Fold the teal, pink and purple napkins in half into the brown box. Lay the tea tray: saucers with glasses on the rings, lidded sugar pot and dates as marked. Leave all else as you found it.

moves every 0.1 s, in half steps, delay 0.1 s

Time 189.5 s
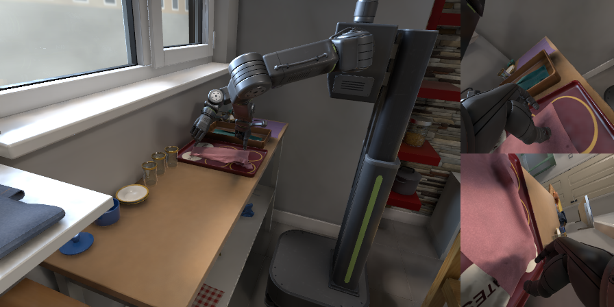C526 R467620520455589501495499400023t512515604i513563605m505537562r492534556l482533550e553555560 L518620517500600501492501400024t513486604i512436605m505464562r492466556l483467550e512535432

hold
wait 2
R506496502
R508496503
hold
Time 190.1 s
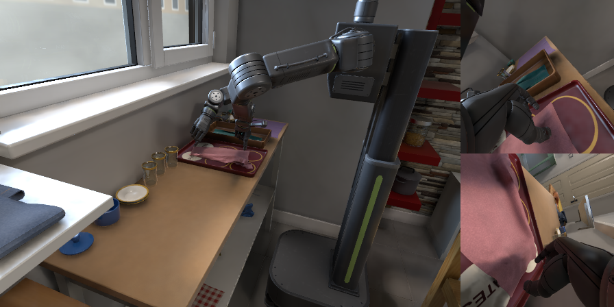C526 R467620520455589501495499400023t512515604i513563605m505537562r492534556l482533550e553555560 L518620517500600501492501400024t513486604i512436605m505464562r492466556l483467550e512535432

R508496503
hold
hold
hold
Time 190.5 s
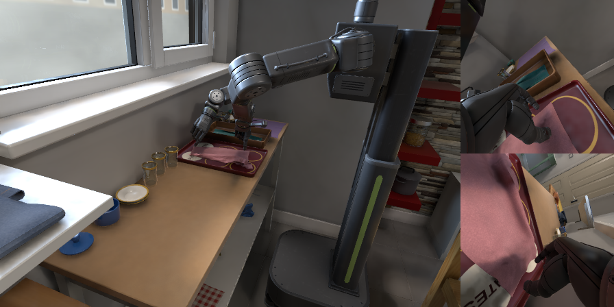C526 R468620520455589501495499400023t512515604i513563605m505537562r492534556l482533550e553555561 L518620517500600501492501400024t513486604i512436605m505464562r492466556l483467550e512535432

hold
R504502501 L503502500
R503506500 L503508500
R502512497 L503514500
R501518496e493496454 L503520500
